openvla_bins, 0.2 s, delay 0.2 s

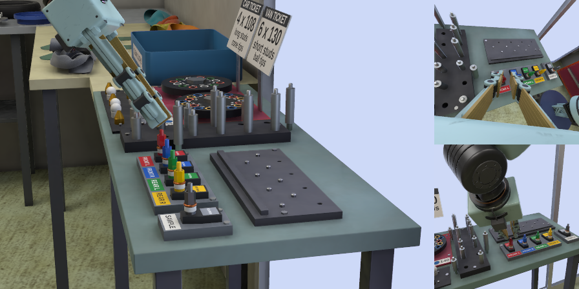R -107 -56 1229, 59 81 -3, -18 10 -98, 22. Camera 1208, 0 -96 -29

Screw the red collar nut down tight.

131 135 129 142 103 164 32
